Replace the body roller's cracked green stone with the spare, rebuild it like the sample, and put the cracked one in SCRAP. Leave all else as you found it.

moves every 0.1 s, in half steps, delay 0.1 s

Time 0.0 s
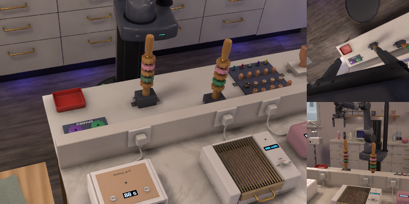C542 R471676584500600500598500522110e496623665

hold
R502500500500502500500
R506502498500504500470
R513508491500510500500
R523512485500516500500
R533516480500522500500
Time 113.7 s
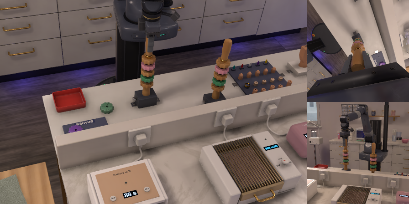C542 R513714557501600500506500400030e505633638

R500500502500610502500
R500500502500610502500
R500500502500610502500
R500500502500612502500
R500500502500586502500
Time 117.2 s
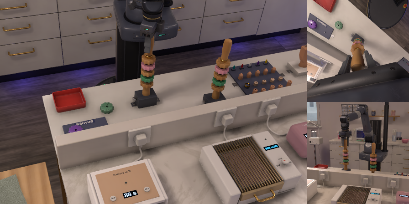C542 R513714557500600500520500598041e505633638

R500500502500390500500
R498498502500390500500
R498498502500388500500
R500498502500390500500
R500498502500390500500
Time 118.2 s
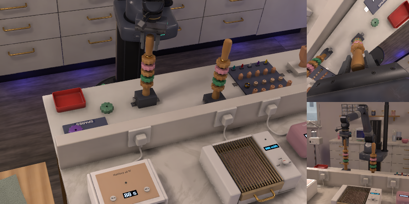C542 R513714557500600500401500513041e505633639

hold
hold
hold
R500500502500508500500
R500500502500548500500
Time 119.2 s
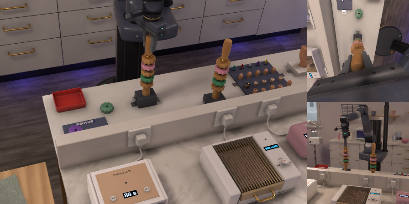C542 R513714557500600500445500584030e505633638

R500500502498612500500
R500500502498610502500
R500500502500610502500
R500500502500608502500
R500500502500612502500
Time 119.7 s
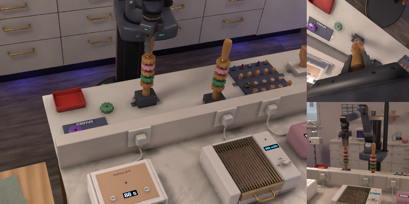C542 R513714557500600500545500589030e505633638

R500500502500610502500
R500500502500610502500
R500500502500612502500
R500500502500612502500
R500500502500610502500
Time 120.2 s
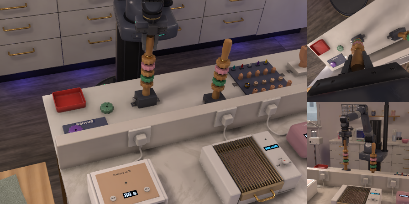C542 R513714557501600500600499505030e505633638

R500500502500610502500
R500500504500612502500
R500500504500610502500
R500500502500608502500
R500500502500610502500
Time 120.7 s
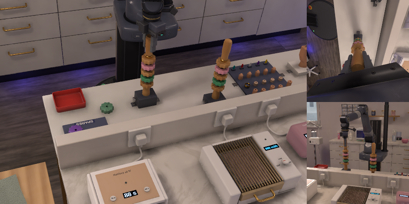C542 R513714557501600500555500417030e505633638

R500500502500612502500
R500500502500610502500
R500500502500610502500
R500500502500612502500
R500500502500610502500
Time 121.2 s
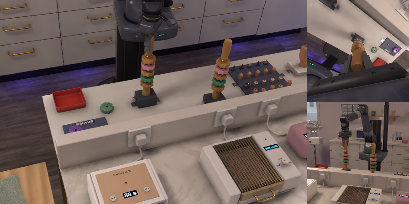C542 R513714557501600500456500410030e505633638

R500500502500610502500
R500500502500604502500
R500500502500564502500
R500500502500524502500
hold
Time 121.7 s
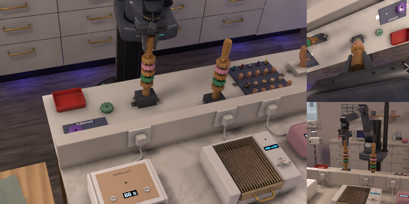C542 R513714557501600500405500470030e505633638

hold
R500500502500498502511
hold
hold
hold
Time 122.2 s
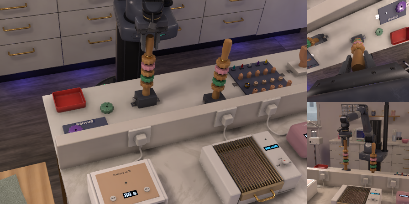C542 R513714557500600500405500470041e505633638

R498498502500492500500
R498498502500454500500
R498498502500414500500
R498498502502394500500
R500500500502390500500
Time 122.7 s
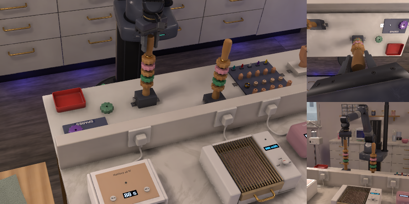C542 R513714557500600500426500432041e505633639

R500500500500388500500
R498500502500388500500
R498498502500390500500
R498498502502390498500
R500498502502390498500
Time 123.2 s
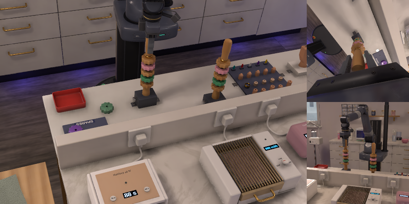C542 R513714557500600500522500402041e505633638

R500500502500390500500
R500500502500388500500
R498498502500388500500
R498498500500388500500
R498498502500388500500
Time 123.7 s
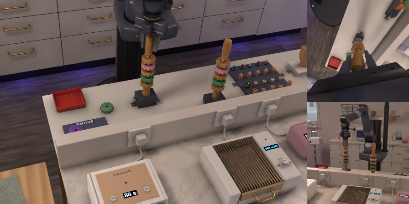C542 R513714557500600500595500470041e505633638

R500498502502390500500
R500498502502390500500
R500500500500390500500
R498500502500390500500
R498498502500390500500
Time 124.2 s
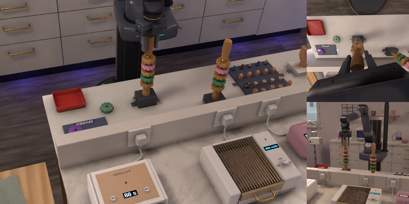C542 R513714557500600500574500568041e505633638

R498498502500390500500
R498498502502390500500
R500500502502392500500
R500500500500390500500
R498500502500390500500
